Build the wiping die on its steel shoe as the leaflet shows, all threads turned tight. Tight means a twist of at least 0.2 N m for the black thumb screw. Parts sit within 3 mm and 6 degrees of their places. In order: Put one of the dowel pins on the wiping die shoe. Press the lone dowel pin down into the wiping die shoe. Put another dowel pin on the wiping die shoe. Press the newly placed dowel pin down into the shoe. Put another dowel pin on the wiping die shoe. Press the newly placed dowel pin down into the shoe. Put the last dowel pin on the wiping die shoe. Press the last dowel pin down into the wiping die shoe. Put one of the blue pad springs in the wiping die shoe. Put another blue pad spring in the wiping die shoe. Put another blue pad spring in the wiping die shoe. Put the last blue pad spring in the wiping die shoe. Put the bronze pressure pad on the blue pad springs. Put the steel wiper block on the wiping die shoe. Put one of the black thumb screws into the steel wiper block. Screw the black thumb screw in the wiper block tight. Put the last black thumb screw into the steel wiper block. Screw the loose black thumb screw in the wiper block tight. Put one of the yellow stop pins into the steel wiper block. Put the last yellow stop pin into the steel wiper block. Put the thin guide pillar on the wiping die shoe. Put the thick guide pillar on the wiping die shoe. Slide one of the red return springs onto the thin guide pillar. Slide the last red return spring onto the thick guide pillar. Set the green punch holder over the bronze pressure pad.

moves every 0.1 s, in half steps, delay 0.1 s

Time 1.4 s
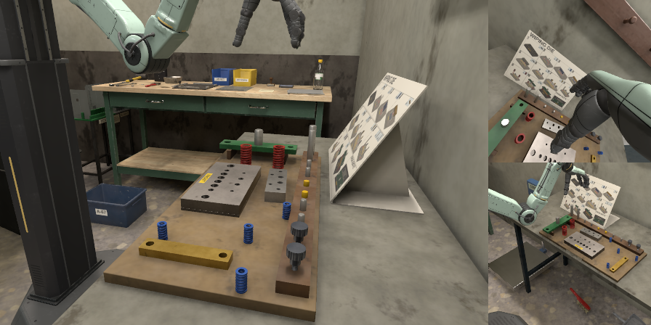C520 R515497446500600500597500475115t519487648i527625649m505626650r484626645e436506475

hold
Rm500498500
Ri497500500m500477498r500488501
Ri495500500m501448482r500451492
Ri493500499m502435455r502430465
Rm502452449r503439437
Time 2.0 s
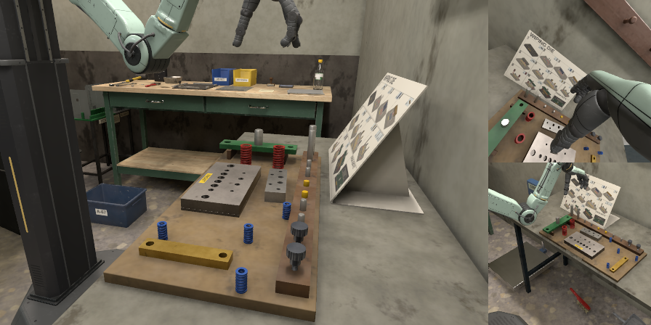C520 R515497446500600500597500475100t519487648i524624649m506587641r483594644e436506475

Rm502479463r504471444
Rm501495485
Rm501498492r500500491
Ri499500500m500499494
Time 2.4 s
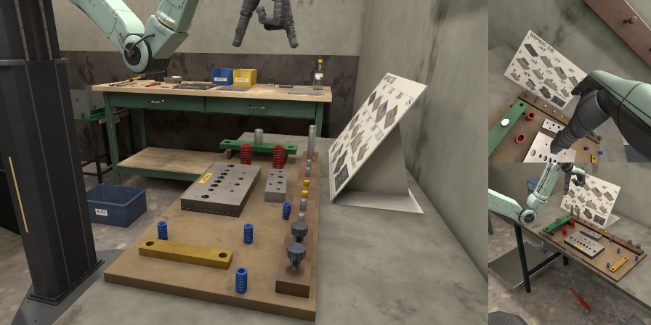C520 R515497446500600500597500475081t520487647i520621650m508553595r487549581e436506475

R513512499t500503501i500497500
R531532497t500507501i500494500
R551550495500498500500t500510501i500491500
R566562493t500511501i500491500
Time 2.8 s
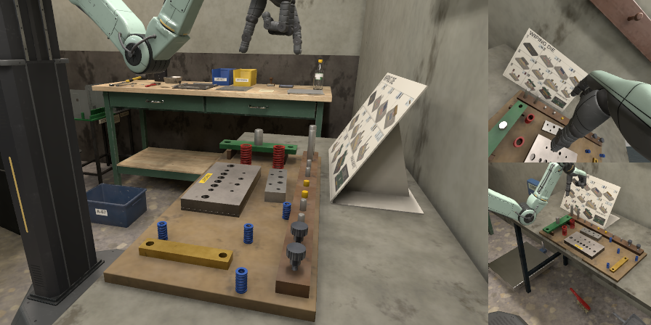C520 R519501446500600500597500475073t520492649i520615650m508552590r487549580e437506476

R573568493499498498500t500510500i500490500
R573570493499498498500t500511500i500489500
R569572493t500510500i500489500
R564576494t500510500i500489500
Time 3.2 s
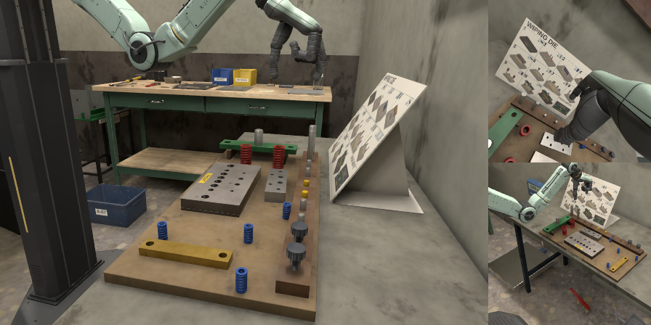C520 R535516444499600501597501477053t520505649i520602650m508552589r487549580e439504478

R552572496498498497500t500510500i500489500
R531562497t500509500i500489500
R513542499t500509500i500489500
Rt500510500i501489500
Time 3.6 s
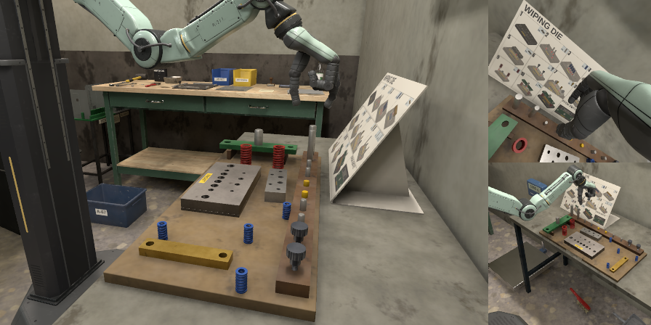C520 R544531443499600500598501478035t520517649i520589650m508552589r487549580e441503479

R500502500t500510500i501489500
Rt500510500i501494500
Rt500511500i500495500
Rt500502499i500497499r500500499
